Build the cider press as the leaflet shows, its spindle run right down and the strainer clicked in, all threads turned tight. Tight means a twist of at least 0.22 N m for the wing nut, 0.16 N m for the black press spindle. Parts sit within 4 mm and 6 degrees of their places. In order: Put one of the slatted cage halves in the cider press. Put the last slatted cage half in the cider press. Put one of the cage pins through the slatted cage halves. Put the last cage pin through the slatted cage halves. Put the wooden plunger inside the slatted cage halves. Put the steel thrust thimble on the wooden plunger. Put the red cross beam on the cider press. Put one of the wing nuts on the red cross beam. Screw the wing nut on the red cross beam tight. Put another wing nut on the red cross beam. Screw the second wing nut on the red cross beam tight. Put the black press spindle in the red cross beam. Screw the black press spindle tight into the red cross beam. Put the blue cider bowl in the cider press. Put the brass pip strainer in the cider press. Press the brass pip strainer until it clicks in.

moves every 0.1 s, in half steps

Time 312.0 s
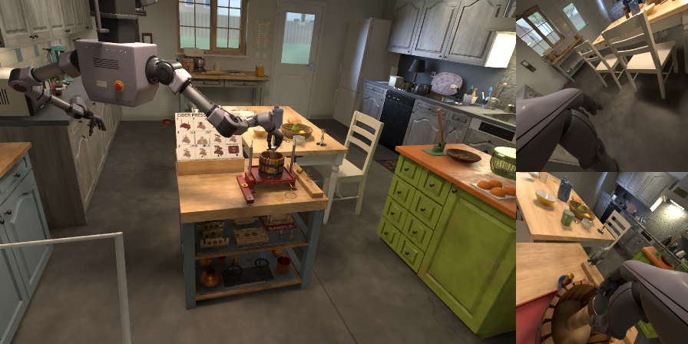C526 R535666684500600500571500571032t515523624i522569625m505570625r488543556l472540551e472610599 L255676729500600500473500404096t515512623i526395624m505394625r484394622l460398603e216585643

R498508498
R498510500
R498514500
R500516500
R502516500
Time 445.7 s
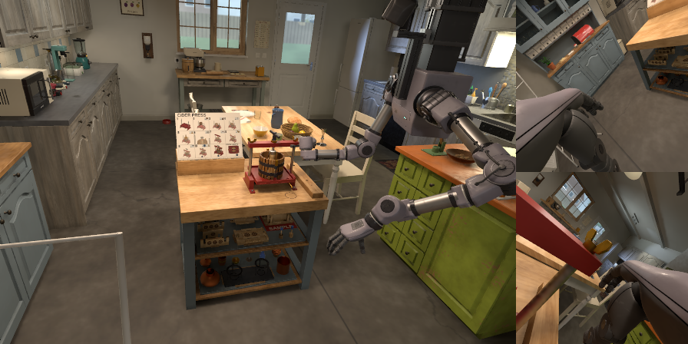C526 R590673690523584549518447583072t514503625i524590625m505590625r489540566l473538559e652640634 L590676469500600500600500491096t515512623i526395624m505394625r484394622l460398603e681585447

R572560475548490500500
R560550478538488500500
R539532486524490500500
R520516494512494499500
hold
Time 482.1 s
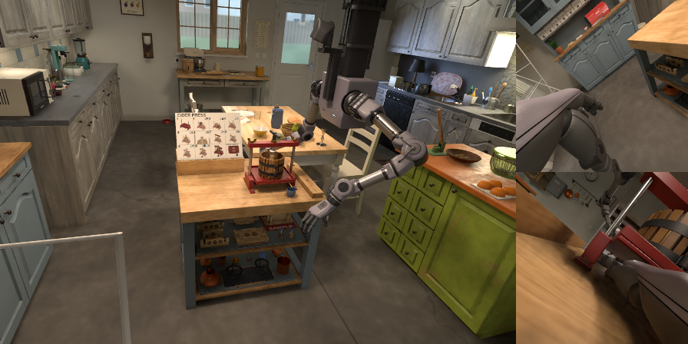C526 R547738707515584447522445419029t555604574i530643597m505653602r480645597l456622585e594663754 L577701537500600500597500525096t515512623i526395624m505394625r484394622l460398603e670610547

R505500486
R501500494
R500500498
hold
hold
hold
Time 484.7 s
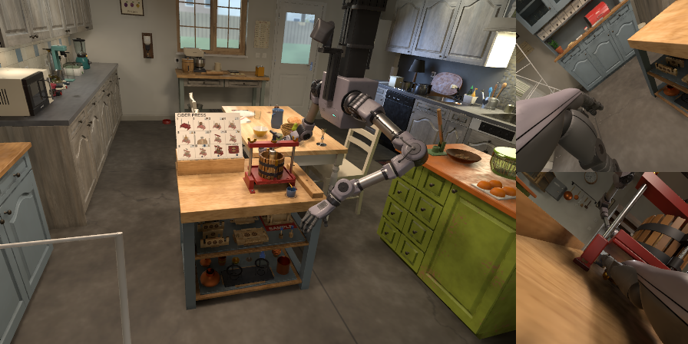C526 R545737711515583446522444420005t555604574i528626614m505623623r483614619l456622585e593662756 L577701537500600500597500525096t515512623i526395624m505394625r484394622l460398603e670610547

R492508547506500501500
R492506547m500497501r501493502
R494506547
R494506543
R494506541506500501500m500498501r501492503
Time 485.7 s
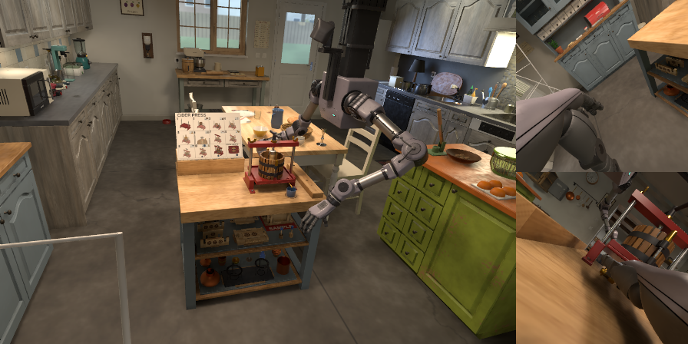C526 R540736729514584447522445419008t555604574i528627613m505627622r483613620l456622585e585658764 L577701537500600500597500525096t515512623i526395624m505394625r484394622l460398603e670610547

R497508528i498495503r500496501
R496508524i499495503r500496501
R498508522506500501500i499496503r500497501
R498506520i499496503
R498506520i498495503
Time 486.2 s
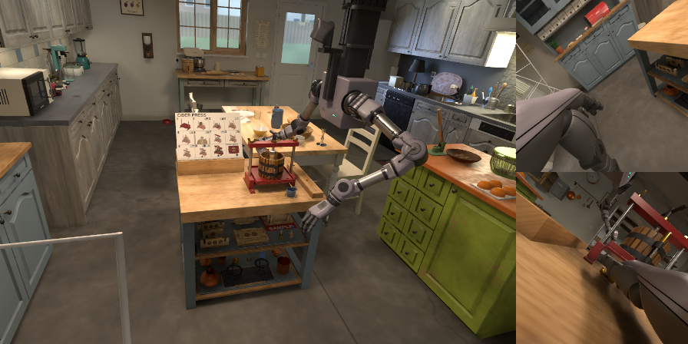C526 R539736734514584448522446419009t555604574i528628612m505628621r483613619l456622585e582656765 L577701537500600500597500525096t515512623i526395624m505394625r484394622l460398603e670610547

R498504520i498495504
R499500516i498495503
R499486512i498496503r500497500
R501472508i498497502r500499500
R500460504i500499500m500494502r500502499
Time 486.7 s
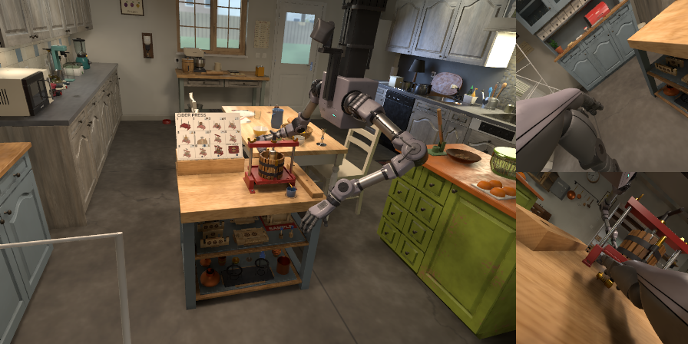C526 R539732737514585450522448418002t555604574i528623615m505620625r483611620l456622585e584655769 L577701537500600500597500525096t515512623i526395624m505394625r484394622l460398603e670610547

R500456500i500501499r500503499
R500466500
R500482500
hold
hold
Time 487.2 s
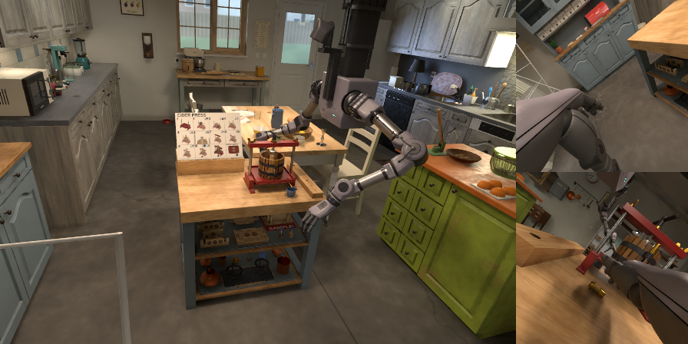C526 R539726737513585450522448418002t555604574i528624614m505618625r483613619l456622585e589652775 L577701537500600500597500525096t515512623i526395624m505394625r484394622l460398603e670610547

hold
hold
R500494502
R500486504
R499470510
R495456513
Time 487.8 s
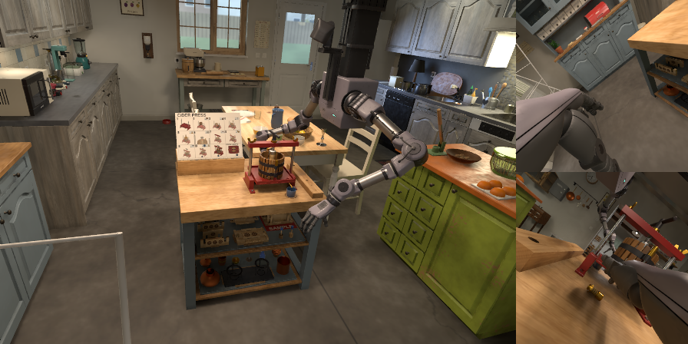C526 R539723738513585450522448418002t555604574i528624614m505617625r483613619l456622585e590650777 L577701537500600500597500525096t515512623i526395624m505394625r484394622l460398603e670610547

R495452514
R497456512
R499472508
R498486504
R498494502
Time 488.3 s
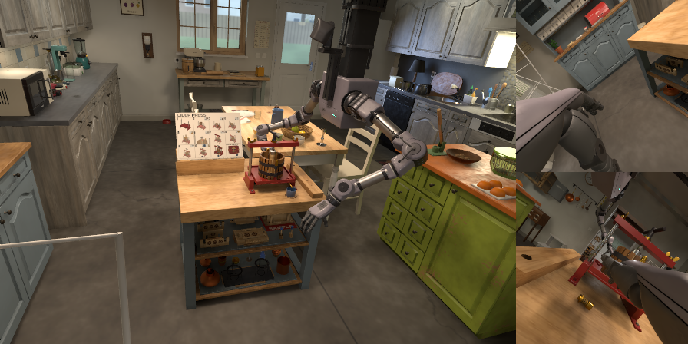C526 R538714741513585450522448418002t555604574i528624614m505617625r483613619l456622585e591645785 L577701537500600500597500525096t515512623i526395624m505394625r484394622l460398603e670610547

hold
hold
hold
Rl500501498
Rt511492505i500497502m500493502r500499501
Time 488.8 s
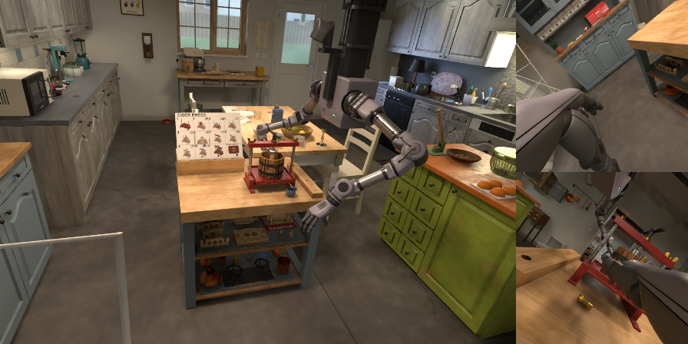C526 R538713741513585450522448418002t556604574i528624614m505617625r483613619l456622586e591644785 L577701537500600500597500525096t515512623i526395624m505394625r484394622l460398603e670610547

Rt523467521i499491506m500463500r502478503l502492507
Rt513438538i498485508m500439480r505445491l509458518
Rt478416544i498484508m500441453r505434462l516425498
Rt441416529m500466456r503455446l514431467
Rt447447511m500490475l507464456
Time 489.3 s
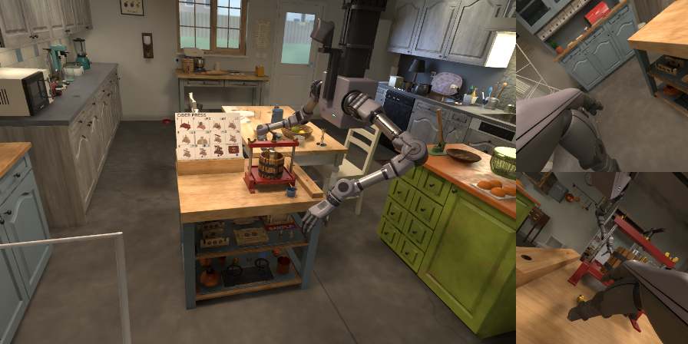C526 R538713741513585450522448418055t535505626i526605625m505544582r489540575l473540576e591644785 L577701537500600500597500525096t515512623i526395624m505394625r484394622l460398603e670610547

Rt469472498m500498493
Rt489490497m500500495r500500495
Rt496501500i500498501m500500496l500500497
R500500498502500500500t498508501i500495501m500500497
R500500496504500498500t499511501i499492501
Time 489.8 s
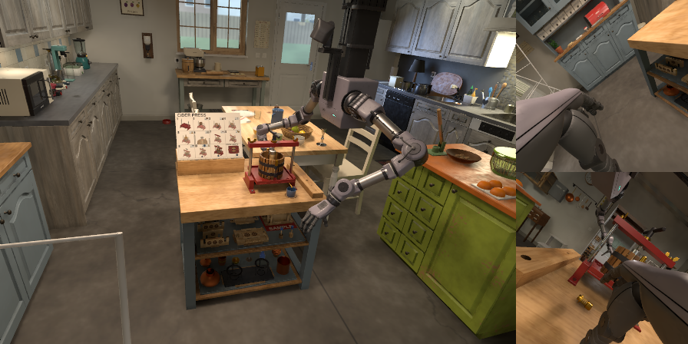C526 R538713741514586450522449417062t515495625i525601626m505543575r489540566l473538559e591644785 L577701537500600500597500525096t515512623i526395624m505394625r484394622l460398603e670610547

R499500494508500495500t499511500i499491500
R497502490510498495500t500510500i499491500
R497502486512498495500t500510500i499490500
R497502484515500493500t500511500i499490500
R497502484519500490500t500511500i499490500
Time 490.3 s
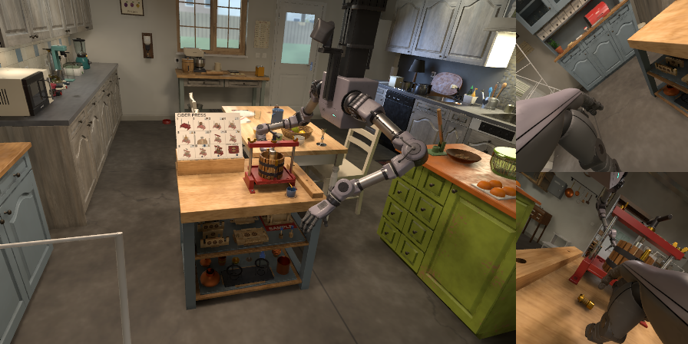C526 R537714738519590460520457412037t515512625i524584626m505543575r489540566l473538559e591646783 L577701537500600500597500525096t515512623i526395624m505394625r484394622l460398603e670610547

R494502482519498490500t500510500i499490500
R494502478519498490500t500508500i499489500
R494502478521500490500t500503500i499493500
R496504478523500490500t500502499i499494499m500500499
R496504478523498490500t500499500i500498500
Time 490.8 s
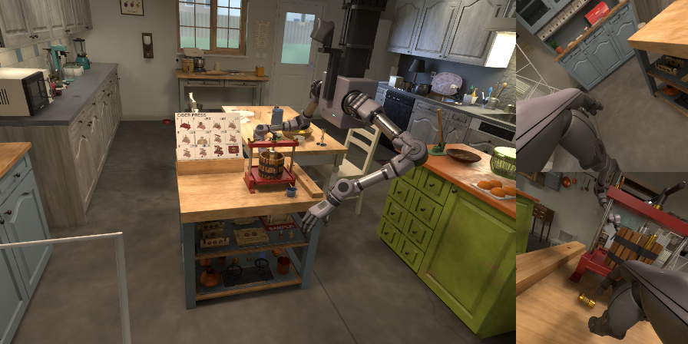C526 R536715733528593478517473405022t515521624i523571625m505543574r489540566l473538559e591651777 L577701537500600500597500525096t515512623i526395624m505394625r484394622l460398603e670610547

R494504476523498490500t500502500i500497500
R494504478523498488500t500504499i500496499
R494504480521498490500t501513497i499488497m500500498r500501498l500500498
R496504480521498490500t500501500i500501500m500500501r500501500l500500501
R496504482519500490500t500503500i500497500m500500501l500500499
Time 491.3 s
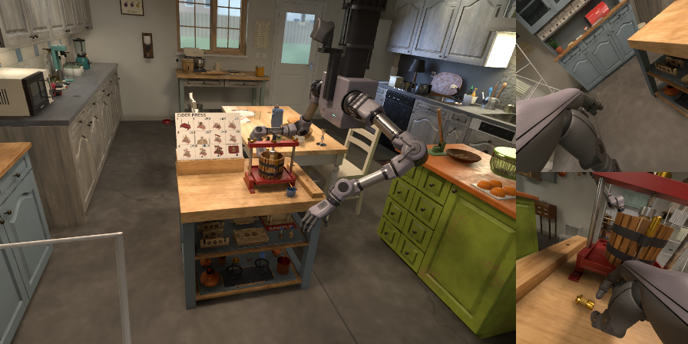C526 R535716729538593497517490402013t515527623i522566624m505543574r489540565l473538559e588658764 L577701537500600500597500525096t515512623i526395624m505394625r484394622l460398603e670610547

R496504482517500492500t499495502i500506502r500500501l500500501
R497502486513498493500
R497502488510498495500
R497502492508500497500t500499500
R500502496506500497500
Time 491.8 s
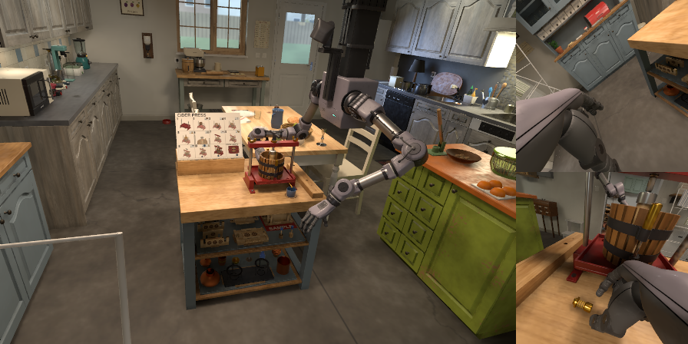C526 R535717726542590507517499401018t515524625i522569626m505543574r489540566l473538560e586661756 L577701537500600500597500525096t515512623i526395624m505394625r484394622l460398603e670610547

hold
hold
R502504500
R506508497
R512520497
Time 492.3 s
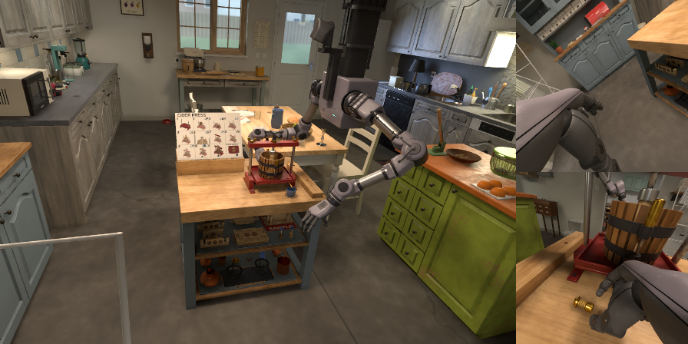C526 R535718726543590508517500402018t515524625i522569626m505543574r489540566l473538560e586662754 L577701537500600500597500525096t515512623i526395624m505394625r484394622l460398603e670610547

R516528497
R518534496
R516532497
R512524497
R508516499
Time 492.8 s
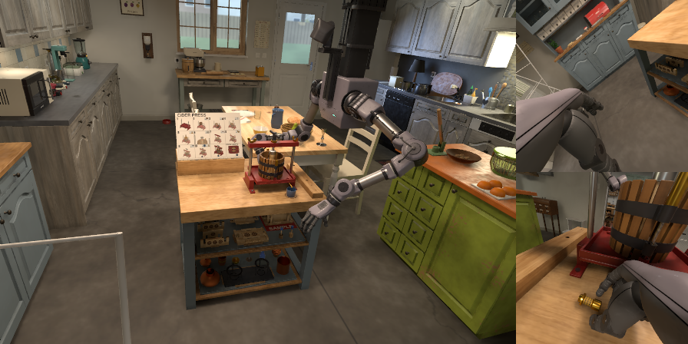C526 R539725725543590508517500402018t515524624i522569626m505543574r489540566l473538560e588663751 L577701537500600500597500525096t515512623i526395624m505394625r484394622l460398603e670610547

R504508502
R506508499
hold
Rt498498500
hold
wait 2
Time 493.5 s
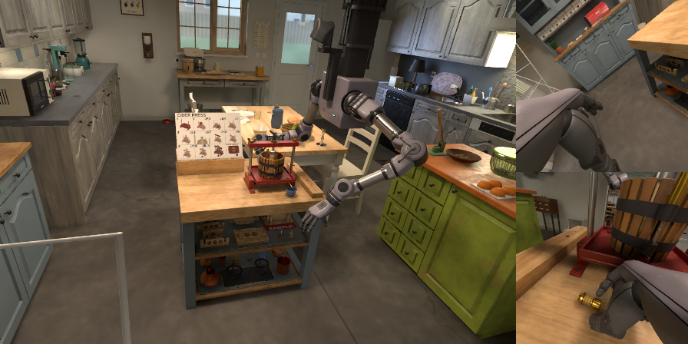C526 R539725725542590508518501402018t516524624i522569626m505543574r489540566l473538560e589664751 L577701537500600500597500525096t515512623i526395624m505394625r484394622l460398603e670610547

R506506501492502497500
R504506504486502497500t497498501
hold
R506508499494502499500
hold
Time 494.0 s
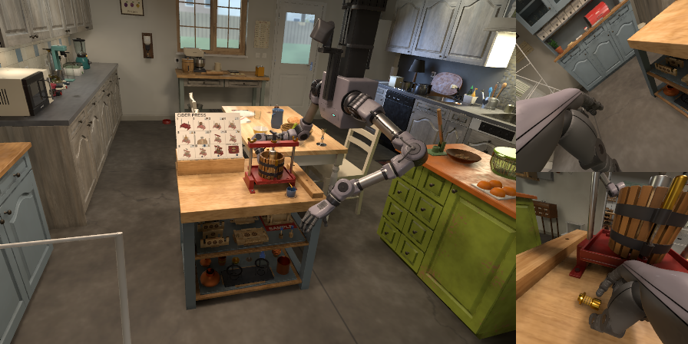C526 R539725725543590503516495401017t516524624i522569626m505543574r489540566l473538560e588663753 L577701537500600500597500525096t515512623i526395624m505394625r484394622l460398603e670610547

Rt496497501
R506508499500500498500t496497501
R506506497504500500500
R506506495508500501500
R504504496506500501500t496496500
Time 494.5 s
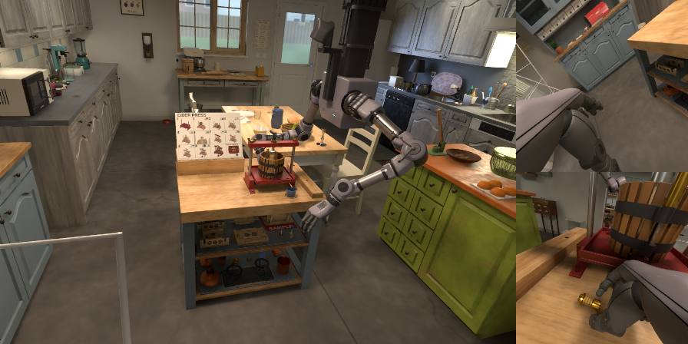C526 R539725725543590507516500401018t515524625i522569626m505543574r489540566l473538560e588663752 L577701537500600500597500525096t515512623i526395624m505394625r484394622l460398603e670610547

Rt496496500
hold
hold
Rt499504500i499495500
Rt500506500i499494500
Rt500506500i499494500
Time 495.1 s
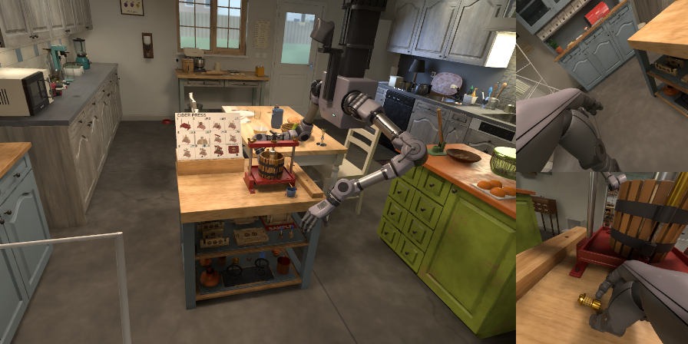C526 R539725725542590507516500401014t515525625i522565626m505543574r489540566l473538560e589663752 L577701537500600500597500525096t515512623i526395624m505394625r484394622l460398603e670610547

R502502498t500507499i499493499
Rt500508499i500494499
Ri500494500
Rt499500500i500499500
Rt500506498i500494497m500500499r500500499l500500499
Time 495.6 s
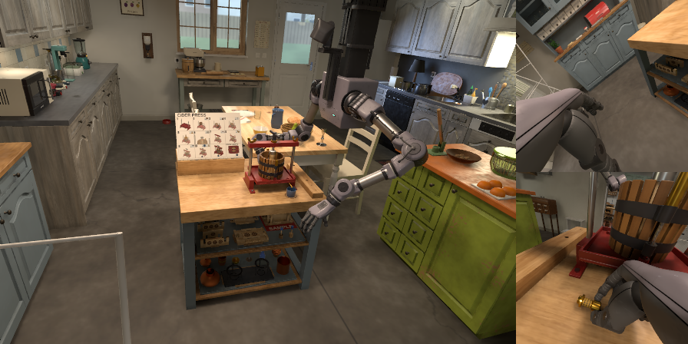C526 R539725725543590507516500401007t516529625i522559626m505543574r489540566l473538560e589663752 L577701537500600500597500525096t515512623i526395624m505394625r484394622l460398603e670610547

Rt500513496i499487495m500500497r500500497l500500497
Rt501519494i499484493
R500500500m500500497r500500497l500500498
R500496500i499484493m500500497r500500497l500500498
R500488500t503518494m500500497l500500498
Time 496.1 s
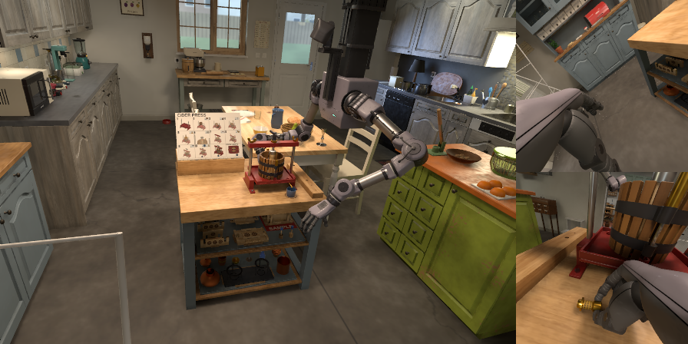C526 R539725725543590507516500401004t513532624i521557625m505544569r489540561l473538556e589663752 L577701537500600500597500525096t515512623i526395624m505394625r484394622l460398603e670610547

R500478500t504512497i499489496m500500497r500500497l500500498
R500470500t505507499i500493498m500500497l500501498
R500468500m500500497r500501497l500501498
R500474500m500500497l500501498
R500482500t502507498r500501498l500501498
